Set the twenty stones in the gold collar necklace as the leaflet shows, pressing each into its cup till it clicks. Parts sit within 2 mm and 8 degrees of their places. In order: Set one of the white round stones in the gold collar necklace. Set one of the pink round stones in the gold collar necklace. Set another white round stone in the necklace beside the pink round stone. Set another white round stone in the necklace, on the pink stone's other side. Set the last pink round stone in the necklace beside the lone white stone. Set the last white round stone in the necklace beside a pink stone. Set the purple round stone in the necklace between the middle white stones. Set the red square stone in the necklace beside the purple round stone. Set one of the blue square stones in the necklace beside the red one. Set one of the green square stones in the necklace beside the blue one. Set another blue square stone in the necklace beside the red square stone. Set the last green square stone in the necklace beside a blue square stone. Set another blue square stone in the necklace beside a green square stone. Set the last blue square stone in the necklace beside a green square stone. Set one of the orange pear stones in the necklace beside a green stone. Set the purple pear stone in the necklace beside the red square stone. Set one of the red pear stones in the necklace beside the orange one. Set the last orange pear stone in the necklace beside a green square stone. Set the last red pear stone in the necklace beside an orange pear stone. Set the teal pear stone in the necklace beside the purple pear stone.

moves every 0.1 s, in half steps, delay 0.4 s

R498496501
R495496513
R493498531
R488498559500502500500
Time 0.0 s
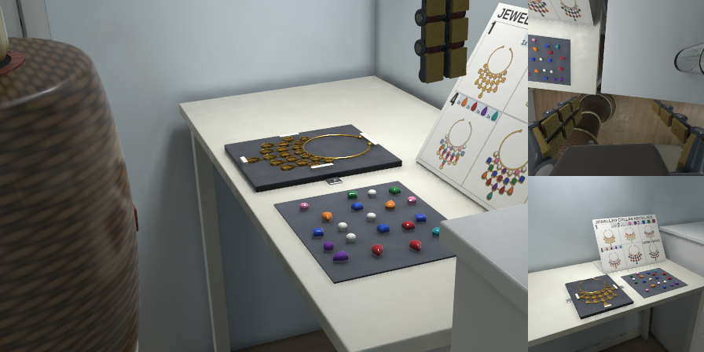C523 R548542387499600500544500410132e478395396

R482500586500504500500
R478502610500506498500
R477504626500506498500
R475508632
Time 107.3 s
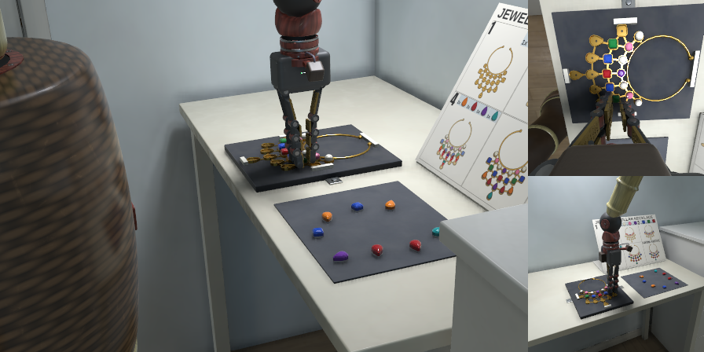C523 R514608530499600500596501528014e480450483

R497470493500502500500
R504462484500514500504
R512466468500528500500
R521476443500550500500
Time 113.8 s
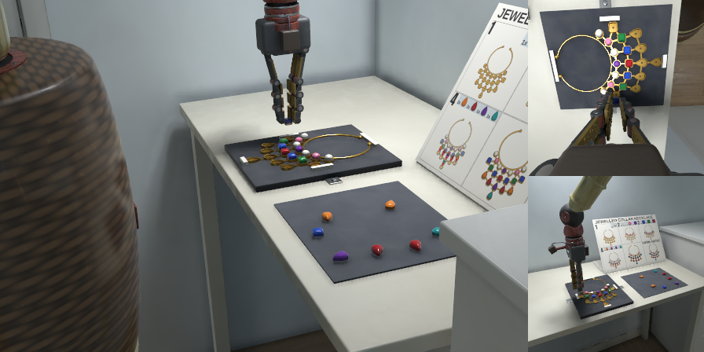C523 R508601564500600500404500471014e472458496

R497506495
R499502496
R499502498
hold
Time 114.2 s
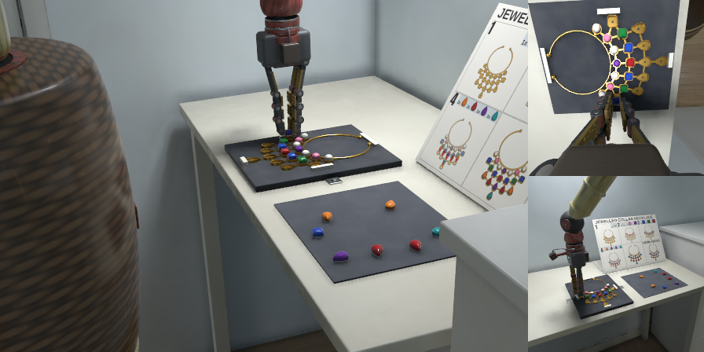C523 R508607564500600499404500471014e472462497

hold
R499498498
R499498498502500500510
R499498498502500500504
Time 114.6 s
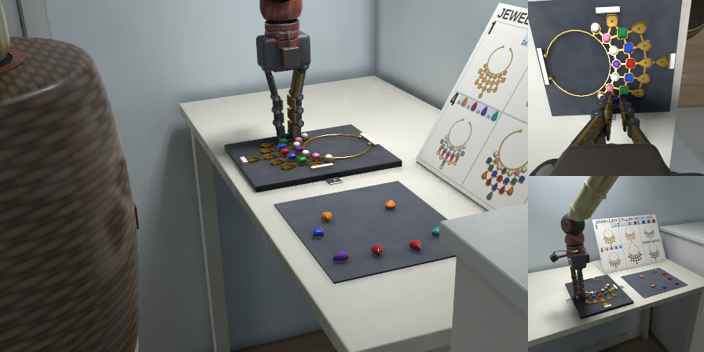C523 R508608563500600499404500471014e472463497

hold
hold
R499494498
R499484496
R501472496500500498500
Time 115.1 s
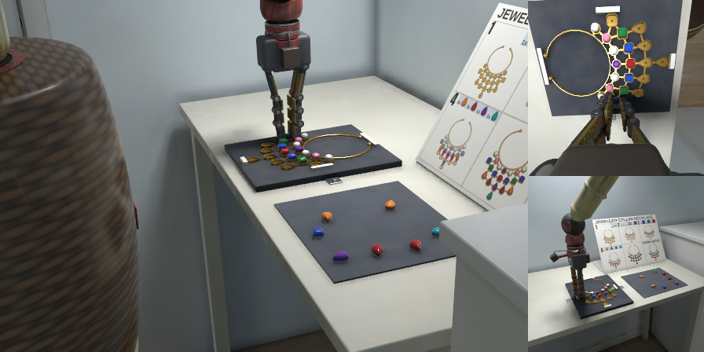C523 R508608563500600500404500471016e472463497

R511472498502500492500
R517484498503500488500
R516496500505500489500
R510504500504500491500
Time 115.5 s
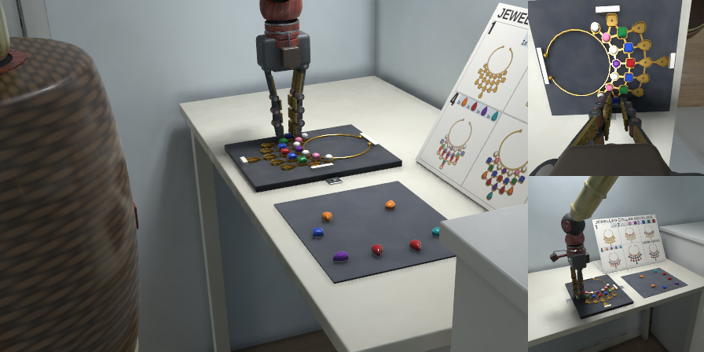C523 R508606563500600500404500471018e472461496

R504510499501500494500
R501516496
R501518496
R499522496
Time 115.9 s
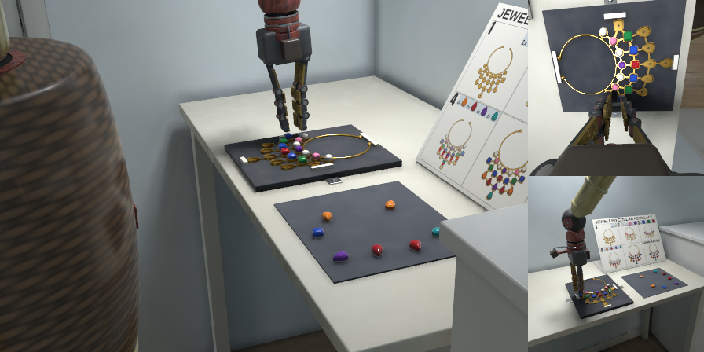C523 R511604563507600502404507471018e471459496

R499522496
hold
hold
R499500496
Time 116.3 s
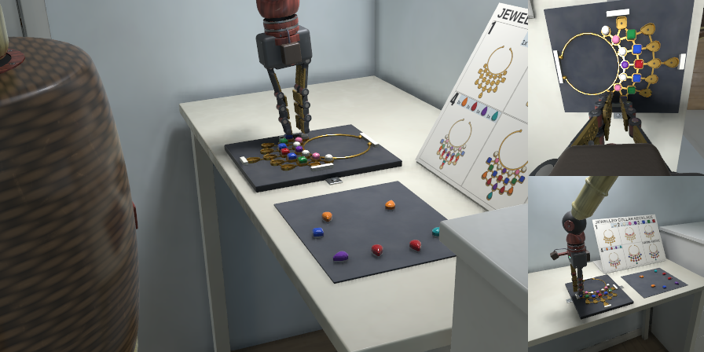C523 R511606564508600502405509471018e471461496

R497480493500500500504
R499470479
R500464457502502500500
R500470422501504502500
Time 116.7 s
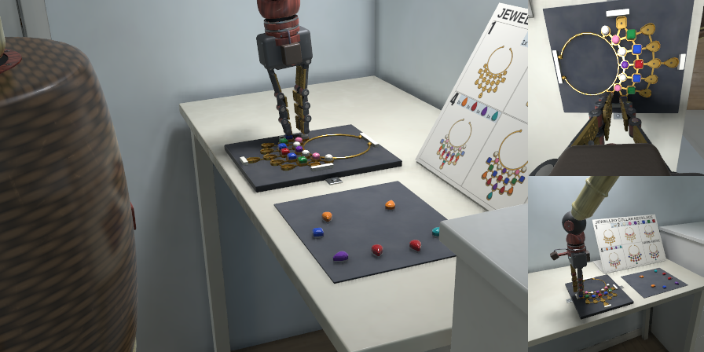C523 R511606564508600502405508471018e472462497

R501480400501506502500
R505490382500508502500
R505496374497508503500
R506498368497508503500
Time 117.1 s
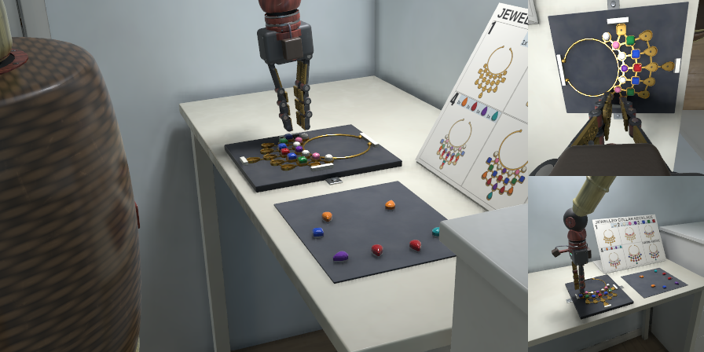C523 R511602559507600502404507472018e472452492

R506498368499508504500
R505498366499508504500
R505496366498508501500
R505498366498508501500
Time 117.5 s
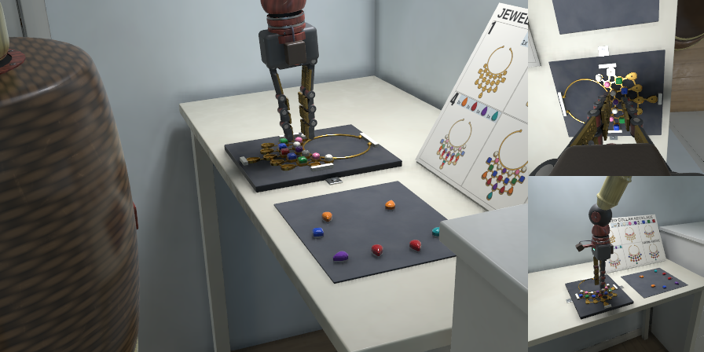C523 R512600534505600502403506477022e476442482

R504500367498508501500
R504504367497508503500
R504506369497508503500
R505510382498506501500
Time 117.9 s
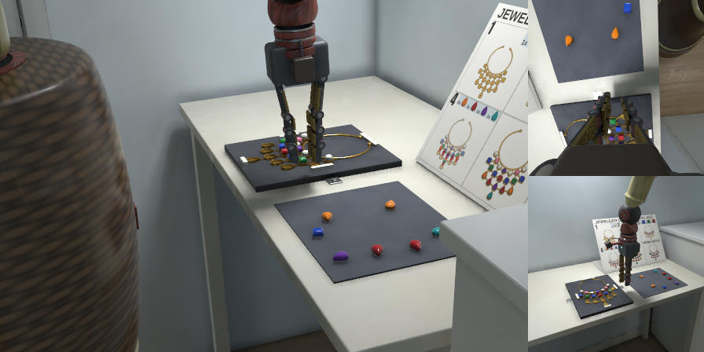C523 R514600504504600502402504483022e482435469

R503512400498506501500
R502512431
R500510455498502501500
R501504480
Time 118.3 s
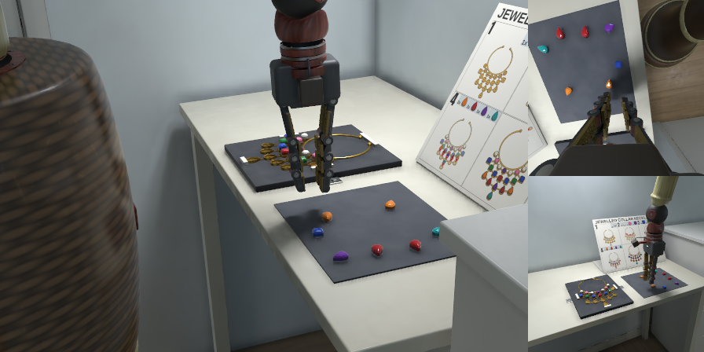C523 R515601481502600501401502488022e489432457

R500500492
hold
hold
R500506498500502500500
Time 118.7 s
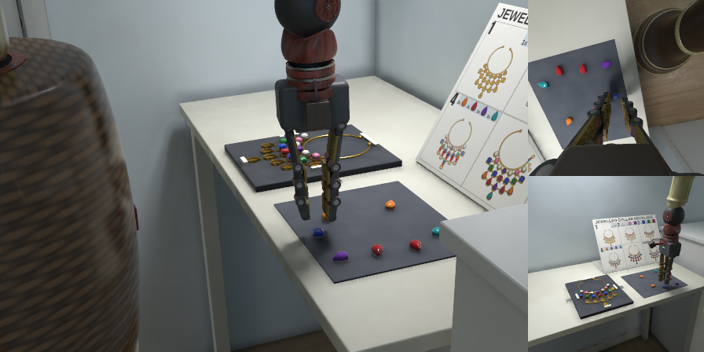C523 R515604468500600500400501490022e492433452

R500516498
R499522498500502500500
R500520498
R499514498
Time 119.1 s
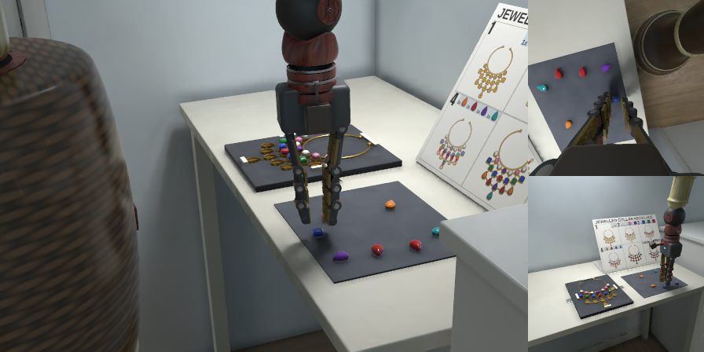C523 R515604467501600500400501490022e492433452

R499508498
Re517508508
R499498498
hold
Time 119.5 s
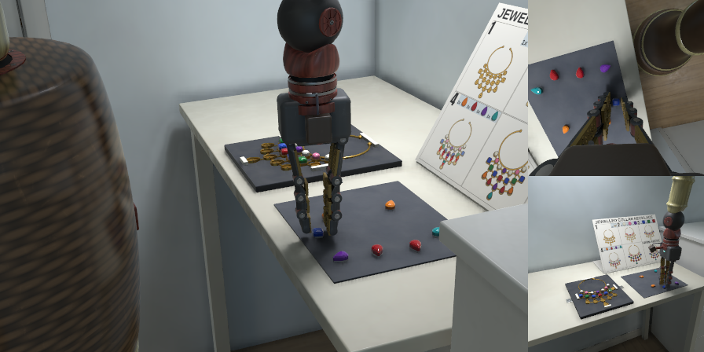C523 R515609467500600500400500491022e494438453

R499498498500500500478
hold
hold
hold
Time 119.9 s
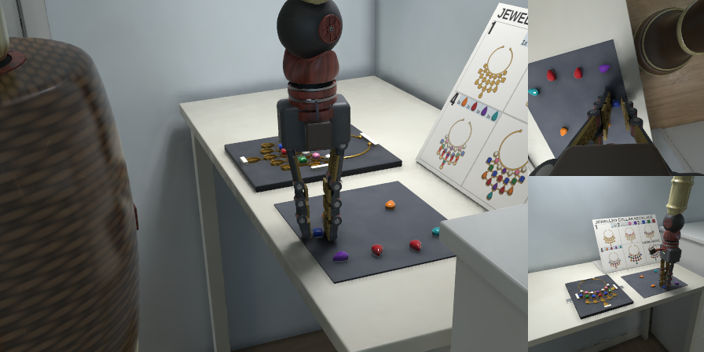C523 R515610467501600500400501491022e495438454

hold
hold
hold
hold
hold
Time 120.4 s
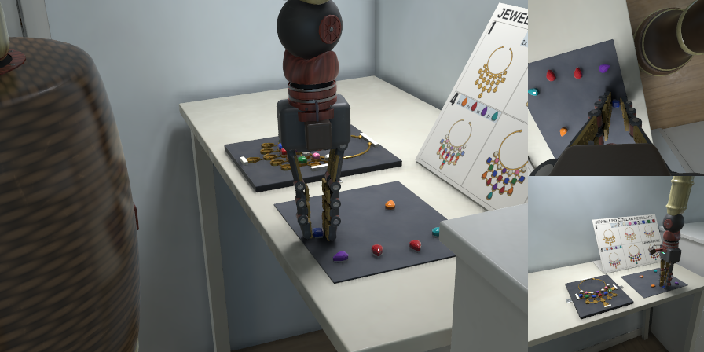C523 R515610467500600500400500491015e495438454

hold
hold
hold
R500480498
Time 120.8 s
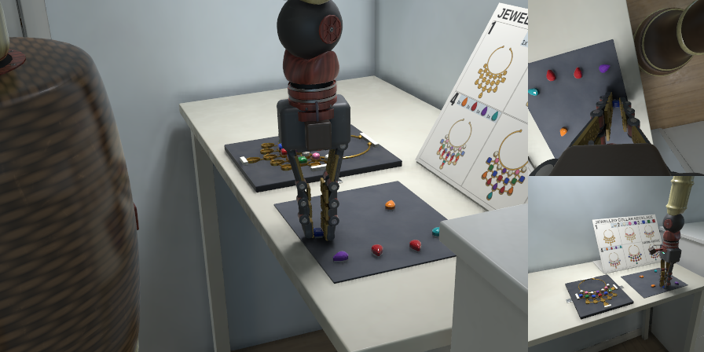C523 R515610467500600500400500491014e495438454

R500464502
R500454516
R501456539500496502500
R504464573500492502500
R506474598500490502500
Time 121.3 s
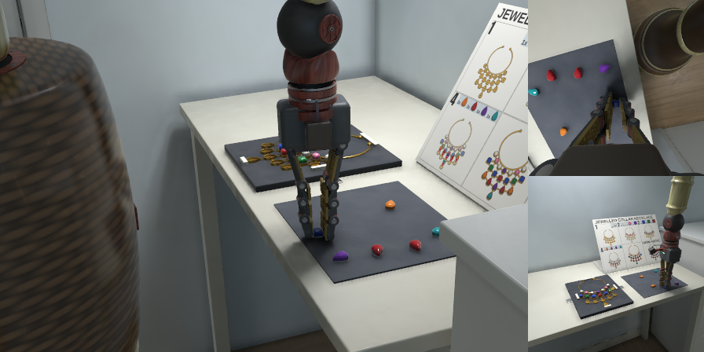C523 R515608468501600500400501491014e494435453

R507484621502488500500
R508490631502486500500
R509492638502486500500
R508494633502486500500
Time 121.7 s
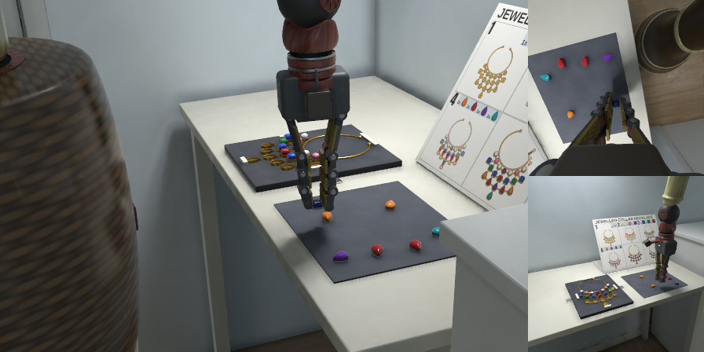C523 R516600478500600499401500488014e489431459

R505496620502488500500
R505496600502490499500
R504494571504492499500
R503494542
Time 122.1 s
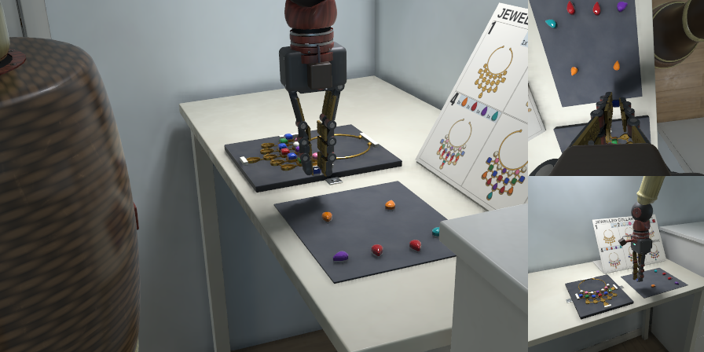C523 R518599506500600499402499479014e484437472

R500496516502498500500
hold
hold
hold
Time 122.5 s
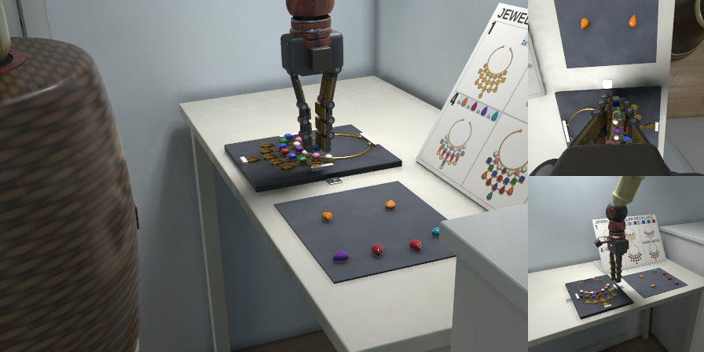C523 R519599526500600499404500472014e482442479

R500516500
R500534500
R499538498
R500524498
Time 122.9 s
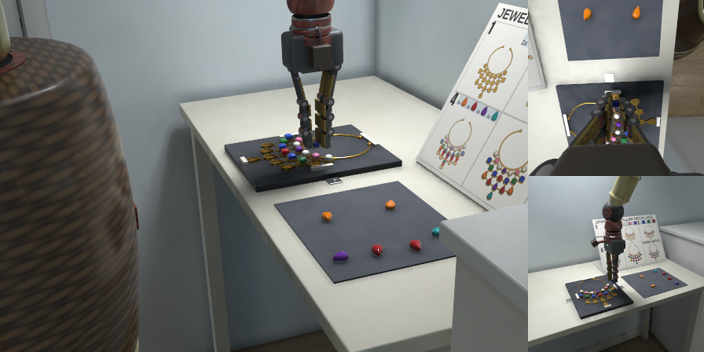C523 R519599526500600500404500472014e482442479

R499510498
R497504495
R499502498
R499504498
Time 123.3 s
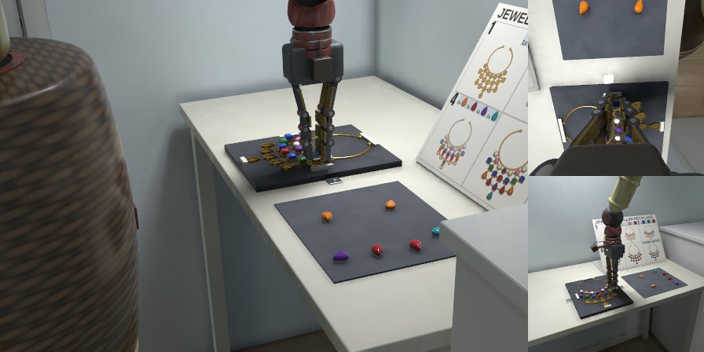C523 R519606527500600499404499472014e483448481

hold
hold
hold
R499498498500498500510
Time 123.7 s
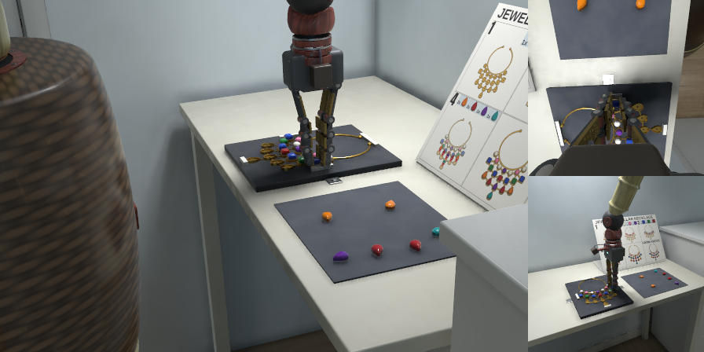C523 R519608527500600500404500472014e483449481

R499498498500498500504
hold
hold
R500496498
R499484498
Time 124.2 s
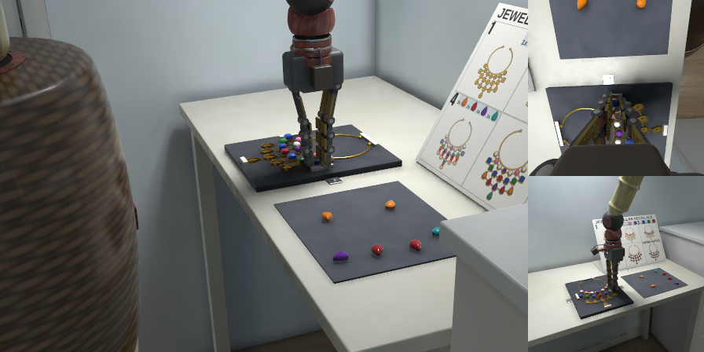C523 R519607527500600499404500471014e483449481

R500474498
R510474502504500493500
R515486506505502489500
R513496507505500489500
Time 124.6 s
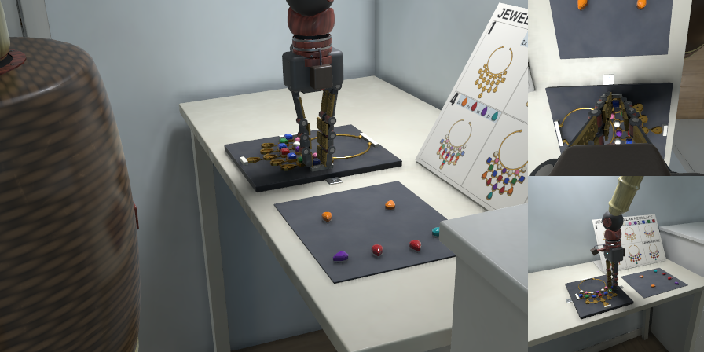C523 R519607527500600499404500471018e483449481

R509504504502500490500
R504512501
R500514498
R499514498
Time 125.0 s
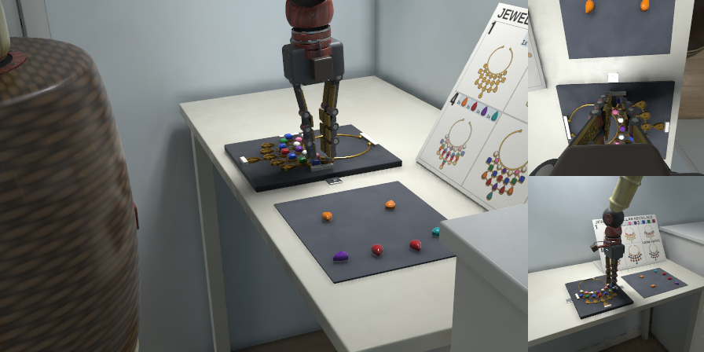C523 R521604528506600502404506471018e482446481

R499520498
hold
hold
R499498498500500500500
